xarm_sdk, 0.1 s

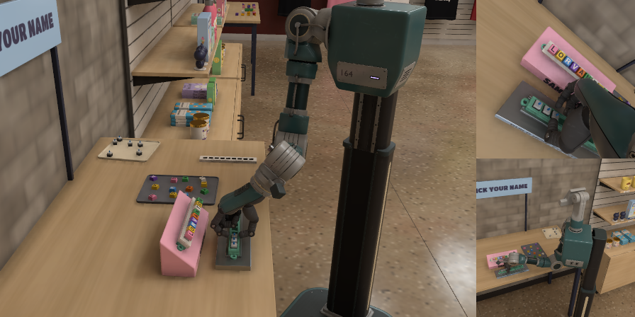R 507 -99 31, 4 -1 -100, 55 -84 3, 10, tips 18 29 107, 18 65 108, 6 44 72, -10 40 63, -22 40 57. Base. Camera 1329 456 678, -76 -51 -41, -56 83 2
arm.set_servo_cartesian([507.0, -99.1, 30.7, 178.3, -1.9, 33.3])
arm.set_gripper_position(92)
arm.move_thumb(17.9, 28.9, 107.0)
arm.move_index(18.1, 64.6, 108.0)
arm.move_middle(5.9, 44.0, 71.7)
arm.move_ring(-10.1, 39.8, 63.1)
arm.move_little(-21.9, 39.9, 56.7)
base.move(0.0, 0.0, 0.0)

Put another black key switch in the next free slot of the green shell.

arm.set_servo_cartesian([507.3, -99.2, 33.7, 178.3, -1.9, 33.3])
arm.move_thumb(17.8, 28.6, 106.9)
arm.move_index(17.6, 64.6, 108.0)
arm.move_middle(6.2, 44.1, 73.4)
arm.move_ring(-10.5, 40.0, 64.6)
arm.move_little(-21.7, 40.0, 58.0)
